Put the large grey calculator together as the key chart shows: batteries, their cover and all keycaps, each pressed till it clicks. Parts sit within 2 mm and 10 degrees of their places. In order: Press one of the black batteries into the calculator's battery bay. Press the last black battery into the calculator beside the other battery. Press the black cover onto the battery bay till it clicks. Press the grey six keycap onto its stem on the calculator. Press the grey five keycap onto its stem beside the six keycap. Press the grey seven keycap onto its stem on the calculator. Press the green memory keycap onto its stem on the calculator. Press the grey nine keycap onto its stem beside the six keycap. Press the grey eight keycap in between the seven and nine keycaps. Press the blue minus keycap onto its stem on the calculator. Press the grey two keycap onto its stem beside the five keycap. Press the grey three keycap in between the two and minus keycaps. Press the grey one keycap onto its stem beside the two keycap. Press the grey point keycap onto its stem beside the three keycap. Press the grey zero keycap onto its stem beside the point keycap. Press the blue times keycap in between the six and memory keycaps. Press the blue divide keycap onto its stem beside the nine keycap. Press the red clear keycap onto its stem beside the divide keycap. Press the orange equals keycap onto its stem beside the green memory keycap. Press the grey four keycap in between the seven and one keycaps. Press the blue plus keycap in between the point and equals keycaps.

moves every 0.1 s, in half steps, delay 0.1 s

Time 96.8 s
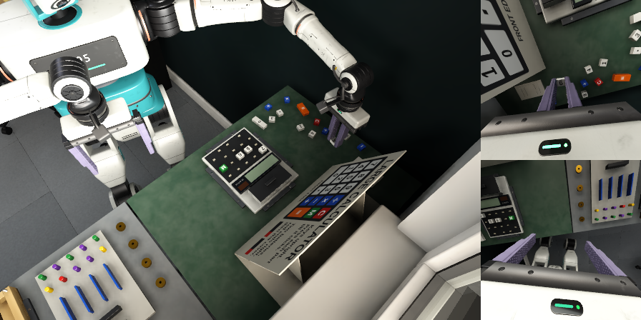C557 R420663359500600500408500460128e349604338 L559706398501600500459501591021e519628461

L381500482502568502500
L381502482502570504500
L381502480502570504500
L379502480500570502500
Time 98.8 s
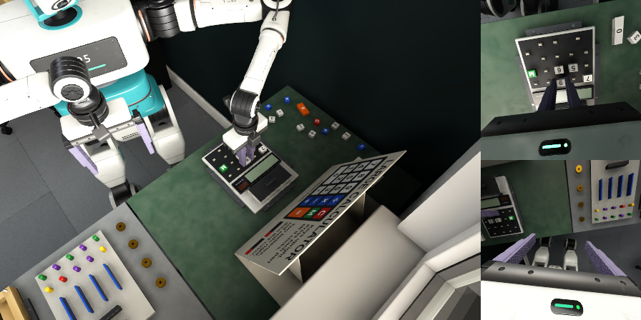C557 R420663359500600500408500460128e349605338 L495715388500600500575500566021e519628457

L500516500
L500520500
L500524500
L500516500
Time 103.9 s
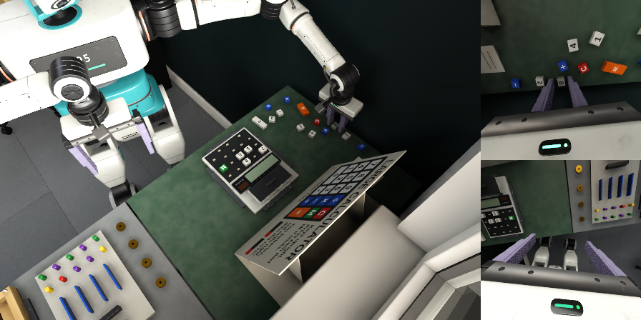C557 R420663359500600500408500460128e349605338 L573722425515598514431500572035e518632471

hold
hold
hold
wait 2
L500486500
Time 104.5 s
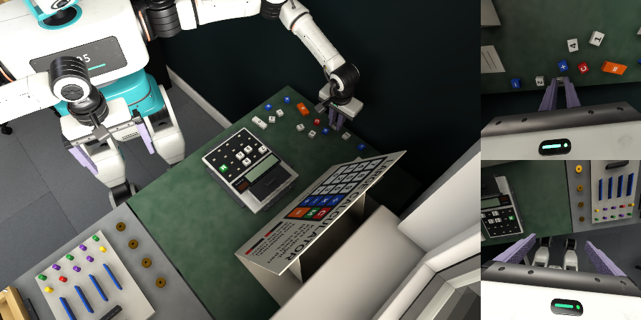C557 R420663359500600500408500460128e349605338 L573722425515598514431500572018e518632471

L498468500500498500500
L492454498500490500500
L484448491500478500500
L467458486502460502500
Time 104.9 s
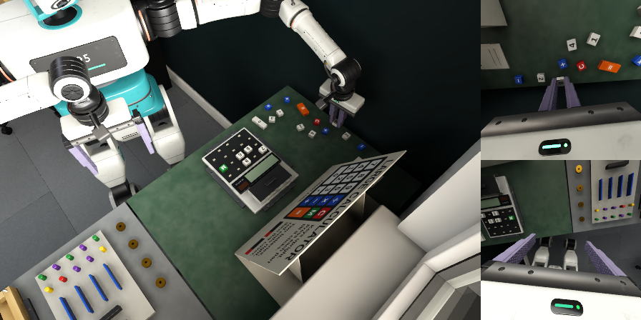C557 R420663359500600500408500460128e349605338 L573716425514598514428501570018e517631473

L453472479502442502500
L443486475500430500500
L437496471500424500500
L437500473500422502500e501490478
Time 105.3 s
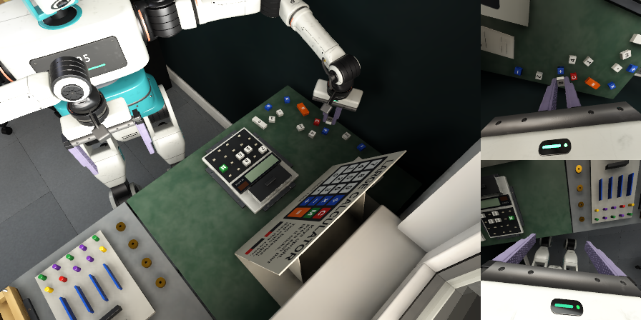C557 R420663359500600500408500460128e349605338 L563709421508598518406501535018e518630471

L437502473500422502500
L437500471500422500500
L437502473500422500500
L437500473500422502500
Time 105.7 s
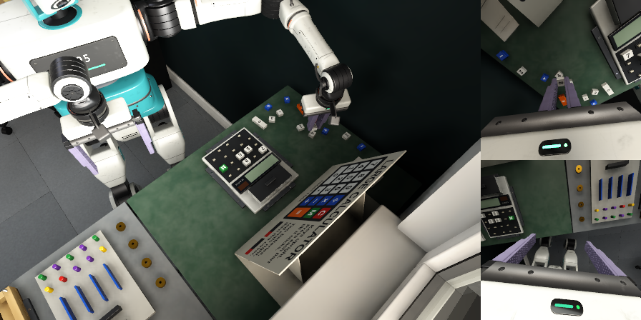C557 R420663359500600500408500460128e349605338 L547709414495598519405501469018e518629467

L437500473500422502500
L437500471500422500500
L437500471498420500500
L437500473498420500500
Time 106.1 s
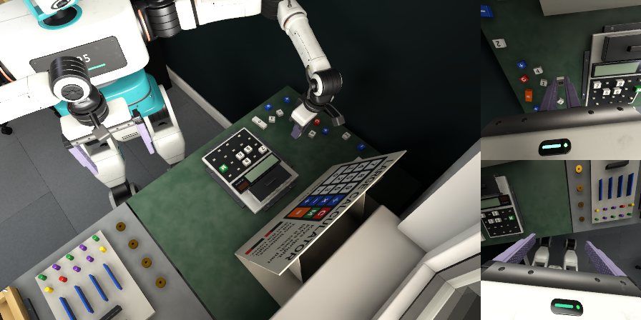C557 R420663359500600500408500460128e349605338 L533709407485598513439501421018e518630469

L437500473500422502500
L439500471500422502500
L439500471500422502500
L437500473500422502500
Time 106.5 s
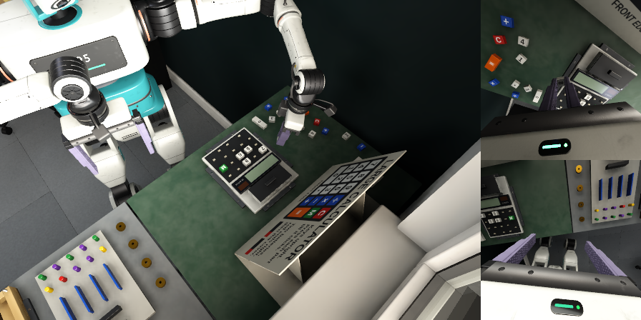C557 R420663359500600500408500460128e349605338 L521709402481598503487500401018e517631472

L437500473500422502500
L441500473500426500500
L449504477500434500500
L463508484500452502500
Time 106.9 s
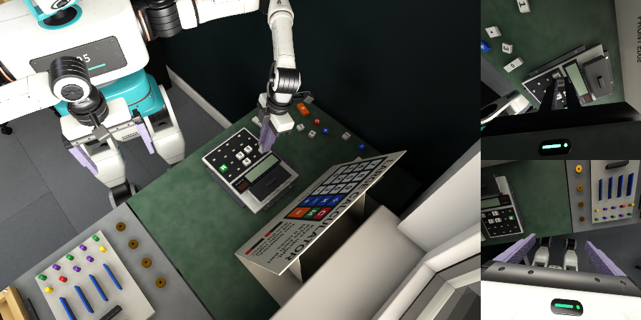C557 R420663359500600500408500460128e349605338 L508709396483598491544500410018e517631476

L479510489500470502500
L490508495500486502500
L498506500
L500504500500500500500
